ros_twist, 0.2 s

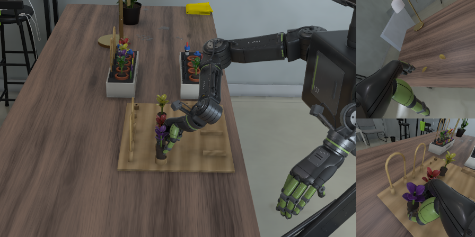R 558 -158 66, 50 9 -86, 15 -99 -2, 20, tips 15 22 124, 15 70 126, 7 44 74, -10 40 66, -21 39 59. L 368 422 258, 0 0 -100, -96 -26 0, 96, tips 15 12 123, 21 -106 124, 4 -106 125, -13 -107 122, -28 -104 102. Base. Camera 899 1297 1008, -23 -84 -49, -97 24 3

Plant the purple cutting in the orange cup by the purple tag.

right_twist: {linear: {x: 0.000, y: 0.000, z: 0.000}, angular: {x: 0.00, y: 0.00, z: 0.00}}
right_gripper: {position: 0.014}
right_thumb: {thumb_x: 0.000, thumb_y: 0.006, thumb_z: 0.000}
right_index: {index_x: 0.000, index_y: -0.015, index_z: 0.000}
right_middle: {middle_x: 0.000, middle_y: 0.000, middle_z: 0.000}
right_ring: {ring_x: 0.000, ring_y: 0.000, ring_z: 0.000}
right_little: {little_x: 0.000, little_y: 0.000, little_z: 0.000}
left_twist: {linear: {x: 0.000, y: 0.000, z: 0.000}, angular: {x: 0.00, y: 0.00, z: 0.00}}
left_gripper: {position: 0.096}
left_thumb: {thumb_x: 0.000, thumb_y: 0.000, thumb_z: 0.000}
left_index: {index_x: 0.000, index_y: 0.000, index_z: 0.000}
left_middle: {middle_x: 0.000, middle_y: 0.000, middle_z: 0.000}
left_ring: {ring_x: 0.000, ring_y: 0.000, ring_z: 0.000}
left_little: {little_x: 0.000, little_y: 0.000, little_z: 0.000}
cmd_vel: {linear: {x: 0.000, y: 0.000}, angular: {z: 0.00}}
